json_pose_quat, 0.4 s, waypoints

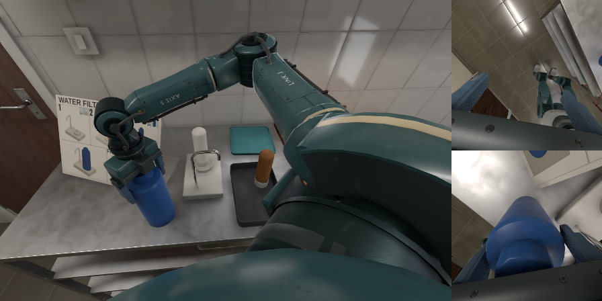R 439 -138 162, 0 0 -100, 23 -97 0, 97. L 402 377 521, 0 0 -100, 0 -100 0, 110. Base. Head -48 43. Camera 85 -62 558, 49 -54 -68, -74 -67 0
{"right": {"position": [0.439, -0.138, 0.162], "rotation": [0.001, 0.993, 0.116, 0.001], "gripper": 0.097}, "left": {"position": [0.402, 0.377, 0.521], "rotation": [0.000, 1.000, 0.001, 0.000], "gripper": 0.110}, "base": [0.000, 0.000, 0.000], "head": [-0.837, 0.751]}

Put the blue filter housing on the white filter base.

{"right": {"position": [0.439, -0.138, 0.165], "rotation": [0.000, 0.993, 0.116, 0.002], "gripper": 0.082}, "left": {"position": [0.402, 0.377, 0.520]}, "head": [-0.835, 0.750]}
